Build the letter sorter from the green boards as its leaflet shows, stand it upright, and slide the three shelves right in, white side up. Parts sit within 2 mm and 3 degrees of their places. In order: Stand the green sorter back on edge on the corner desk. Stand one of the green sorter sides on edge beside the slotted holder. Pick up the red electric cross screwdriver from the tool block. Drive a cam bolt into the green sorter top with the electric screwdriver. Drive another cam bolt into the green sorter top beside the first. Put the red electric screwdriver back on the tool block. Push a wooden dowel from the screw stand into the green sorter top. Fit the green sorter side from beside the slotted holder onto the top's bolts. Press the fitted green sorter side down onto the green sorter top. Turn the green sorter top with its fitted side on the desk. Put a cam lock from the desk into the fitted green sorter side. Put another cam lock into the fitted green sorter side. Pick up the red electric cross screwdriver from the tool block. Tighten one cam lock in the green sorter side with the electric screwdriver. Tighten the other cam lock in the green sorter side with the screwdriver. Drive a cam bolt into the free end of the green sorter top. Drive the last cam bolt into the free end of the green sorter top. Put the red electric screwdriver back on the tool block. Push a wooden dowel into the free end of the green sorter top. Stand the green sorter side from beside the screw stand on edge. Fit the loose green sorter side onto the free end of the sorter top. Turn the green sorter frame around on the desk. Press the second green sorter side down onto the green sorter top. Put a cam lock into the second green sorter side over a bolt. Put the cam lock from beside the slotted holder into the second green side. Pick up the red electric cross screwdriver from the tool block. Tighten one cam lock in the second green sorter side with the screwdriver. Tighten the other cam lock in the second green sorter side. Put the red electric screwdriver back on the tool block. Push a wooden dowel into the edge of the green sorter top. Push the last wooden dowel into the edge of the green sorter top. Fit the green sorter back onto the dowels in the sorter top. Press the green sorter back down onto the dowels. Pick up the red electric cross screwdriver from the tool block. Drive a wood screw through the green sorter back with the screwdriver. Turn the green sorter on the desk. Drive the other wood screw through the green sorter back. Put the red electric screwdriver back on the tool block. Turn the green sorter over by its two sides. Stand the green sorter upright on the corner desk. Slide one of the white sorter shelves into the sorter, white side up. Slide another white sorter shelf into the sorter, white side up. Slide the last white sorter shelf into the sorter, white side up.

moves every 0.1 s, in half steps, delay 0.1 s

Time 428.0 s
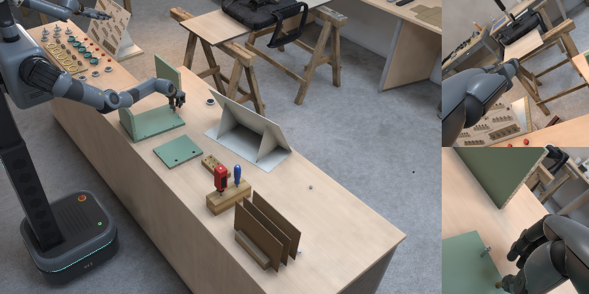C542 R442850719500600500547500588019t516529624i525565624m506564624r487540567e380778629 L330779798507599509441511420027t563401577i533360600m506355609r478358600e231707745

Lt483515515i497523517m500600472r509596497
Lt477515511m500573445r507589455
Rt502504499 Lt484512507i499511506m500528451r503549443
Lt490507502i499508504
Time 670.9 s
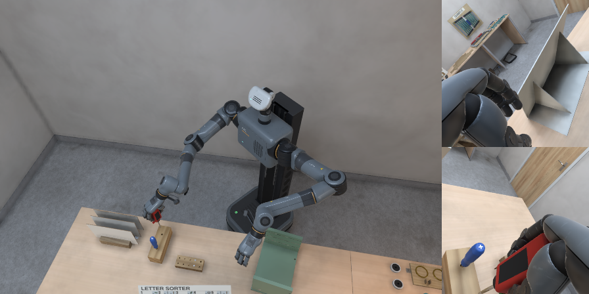C550 R405868448496600498414495449034t504520621i525567624m506575625r486568622e451844547 L515859391493599492560510580036t517480623i526427624m506427625r485427621e617801449

hold
hold
hold
R500500500
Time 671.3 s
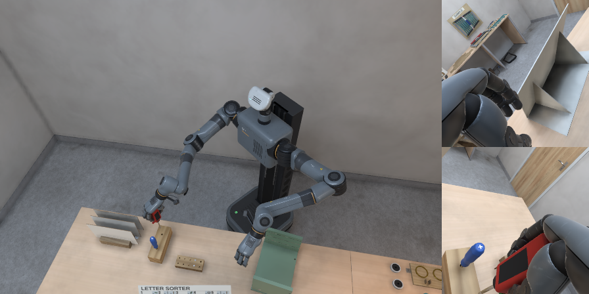C550 R405868448496600498414495449034t504520621i525567624m506575625r486568622e451844547 L515859391493599492560510580036t517480623i526427624m506427625r485427621e617801449

R500512500
R500526500
R499540499
R497546497
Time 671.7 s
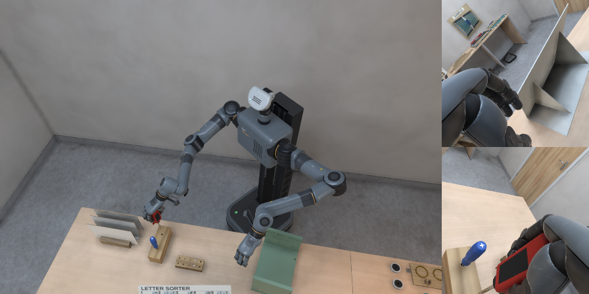C550 R405872447496600498414495449034t504520621i525567624m506575625r486568622e452846547 L515859391494599492560510580036t517480623i526427624m506427625r485427621e617801449

R499540499
R500526500
R503512500t512545482
hold
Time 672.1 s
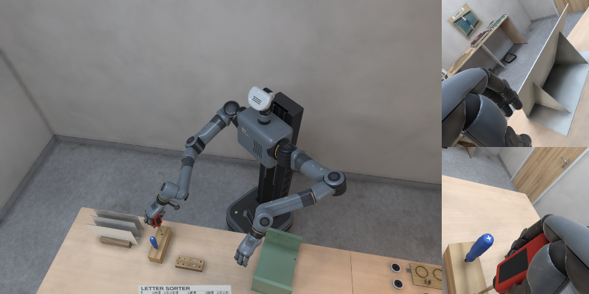C550 R404881447496600498414495449034t504520621i525567624m506575625r486568622e453849548 L514859391494599492560510580036t517480623i526427624m506427625r485427621e617801449

hold
R499496501
R499498501
R499508499501498501500
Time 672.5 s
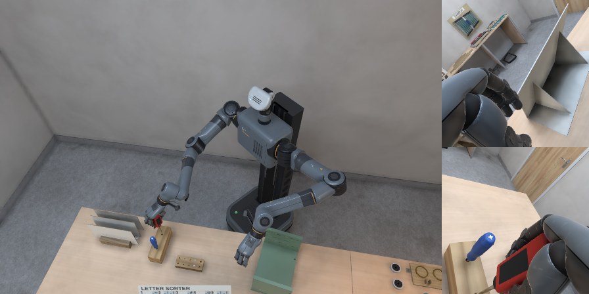C550 R404881447496600498414495449034t503520621i525567624m506575625r486568622e453849547 L515859391493599492560510580036t517480623i526427624m506427625r485427621e617801449

R500518497
R501520499500500503500
R501518499
R500516500
